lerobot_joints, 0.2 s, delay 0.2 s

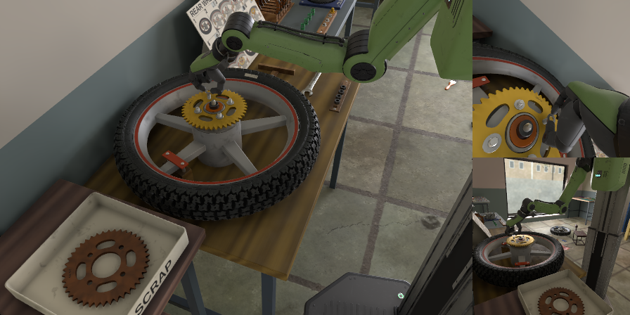R joints 17 14 87 -69 14, 574 -298 176, -3 -10 -99, 96 -27 0, 7, tips 18 31 107, 18 62 108, 6 45 64, -10 42 57. Torso joints 896. Base. Camera 287 535 777, 19 -69 -70, -98 -21 -6
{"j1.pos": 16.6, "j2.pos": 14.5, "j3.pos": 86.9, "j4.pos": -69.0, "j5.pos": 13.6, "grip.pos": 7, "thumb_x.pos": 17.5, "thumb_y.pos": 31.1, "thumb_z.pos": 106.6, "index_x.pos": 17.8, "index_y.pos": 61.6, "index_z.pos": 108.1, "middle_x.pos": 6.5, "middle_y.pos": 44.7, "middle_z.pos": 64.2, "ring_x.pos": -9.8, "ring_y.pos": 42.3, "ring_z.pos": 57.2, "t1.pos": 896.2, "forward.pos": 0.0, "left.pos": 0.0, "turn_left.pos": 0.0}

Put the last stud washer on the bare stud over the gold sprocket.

{"j1.pos": 16.4, "j2.pos": 14.2, "j3.pos": 85.8, "j4.pos": -67.7, "j5.pos": 13.6, "grip.pos": 0, "thumb_x.pos": 17.6, "thumb_y.pos": 34.3, "thumb_z.pos": 105.0, "index_x.pos": 18.1, "index_y.pos": 57.5, "index_z.pos": 106.4, "middle_x.pos": 6.5, "middle_y.pos": 44.8, "middle_z.pos": 64.2, "ring_x.pos": -9.8, "ring_y.pos": 41.6, "ring_z.pos": 58.0, "t1.pos": 896.1, "forward.pos": 0.1, "left.pos": 0.0, "turn_left.pos": 0.0}
